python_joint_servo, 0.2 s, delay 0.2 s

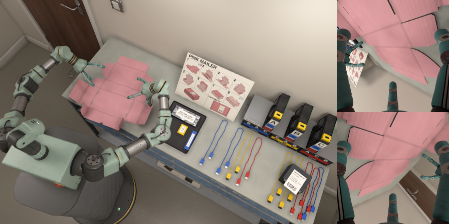R joints 64 40 -59 67 -99 91 84, 598 -191 86, 4 71 -71, 5 71 71, 142, tips 0 -82 147, 71 41 147, -71 41 147. L joints 70 28 -65 56 -98 93 77, 620 118 86, -4 -71 -71, 4 71 -71, 142, tips 0 82 147, 71 -41 147, -71 -41 147. Torso joints 396. Base. Camera -84 -607 1492, 39 13 -91, 30 -95 0
right.servo_j([1.119, 0.697, -1.025, 1.176, -1.727, 1.586, 1.468])
right.gripper.move(0.142)
right.move_thumb(0.000, -0.082, 0.147)
right.move_index(0.071, 0.041, 0.147)
right.move_middle(-0.071, 0.041, 0.147)
left.servo_j([1.218, 0.497, -1.130, 0.971, -1.711, 1.626, 1.349])
left.gripper.move(0.142)
left.move_thumb(0.000, 0.082, 0.147)
left.move_index(0.071, -0.041, 0.147)
left.move_middle(-0.071, -0.041, 0.147)
torso.move(0.396)
base.move(0.000, 0.000, 0.000)

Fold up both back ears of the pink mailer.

right.servo_j([1.101, 0.667, -1.025, 1.180, -1.735, 1.549, 1.499])
right.move_thumb(0.000, -0.081, 0.147)
left.servo_j([1.204, 0.466, -1.131, 0.972, -1.716, 1.593, 1.375])
left.move_thumb(0.000, 0.081, 0.147)
